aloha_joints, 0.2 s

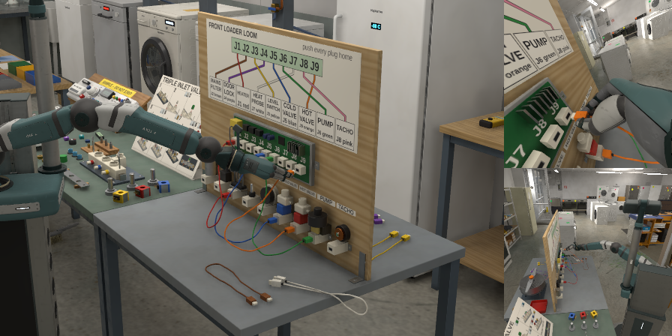R joints -75 63 48 0 76, 255 863 253, -38 82 -42, 91 41 -4, 5, tips 16 32 124, 16 59 126, 7 45 63. Torso joints 668. Base. Camera 2286 464 995, -93 14 -33, 15 99 -1
[-1.307, 1.097, 0.836, 0.004, 1.329, 0.05, 0.016, 0.032, 0.124, 0.016, 0.059, 0.126, 0.007, 0.045, 0.063, 0.668, 0.000, 0.000, 0.000]

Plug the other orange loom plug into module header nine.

[-1.310, 1.110, 0.810, 0.024, 1.326, 0.00, 0.017, 0.050, 0.118, 0.019, 0.040, 0.119, 0.007, 0.045, 0.063, 0.668, 0.000, 0.000, 0.000]
